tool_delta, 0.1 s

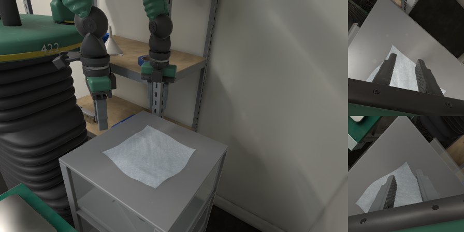R -179 346 526, 0 100 -1, -45 1 89, 38. L -27 362 688, 1 100 0, 99 -1 -12, 38. Camera 1340, 4 51 86, 100 -9 0

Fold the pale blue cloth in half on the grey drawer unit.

R489501533501499471500 L496483524499499534500
